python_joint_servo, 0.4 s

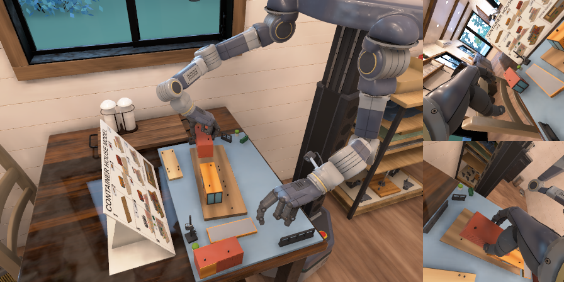R joints 24 67 -77 55 95 -109 -123, 469 -144 162, 0 1 -100, -92 40 0, 51, tips 15 13 124, 24 78 126, 6 78 126, -10 43 56, -22 42 51. L joints 72 11 -51 105 39 -58 -48, 522 296 177, 43 9 -90, -84 39 -37, 68, tips 16 -5 125, 24 -88 126, 6 -88 126, -10 -40 66, -22 -39 59. Torso joints 638. Base. Camera 919 585 787, -44 -66 -61, -84 55 1
right.servo_j([0.419, 1.172, -1.335, 0.963, 1.650, -1.901, -2.149])
right.gripper.move(0.051)
right.move_thumb(0.015, 0.013, 0.124)
right.move_index(0.024, 0.078, 0.126)
right.move_middle(0.006, 0.078, 0.126)
right.move_ring(-0.010, 0.043, 0.056)
right.move_little(-0.022, 0.042, 0.051)
left.servo_j([1.252, 0.184, -0.891, 1.829, 0.672, -1.012, -0.841])
left.gripper.move(0.068)
left.move_thumb(0.016, -0.005, 0.125)
left.move_index(0.024, -0.088, 0.126)
left.move_middle(0.006, -0.088, 0.126)
left.move_ring(-0.010, -0.040, 0.066)
left.move_little(-0.022, -0.039, 0.059)
torso.move(0.638)
base.move(0.000, 0.000, 0.000)

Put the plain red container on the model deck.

right.servo_j([0.383, 1.110, -1.385, 0.863, 1.601, -1.827, -2.264])
right.gripper.move(0.036)
right.move_thumb(0.016, 0.033, 0.121)
right.move_index(0.023, 0.068, 0.124)
right.move_middle(0.006, 0.069, 0.123)
right.move_ring(-0.011, 0.042, 0.056)
right.move_little(-0.021, 0.041, 0.051)
left.servo_j([1.252, 0.185, -0.891, 1.830, 0.673, -1.013, -0.841])
left.move_thumb(0.016, -0.004, 0.124)
left.move_index(0.024, -0.089, 0.126)
left.move_middle(0.006, -0.089, 0.126)
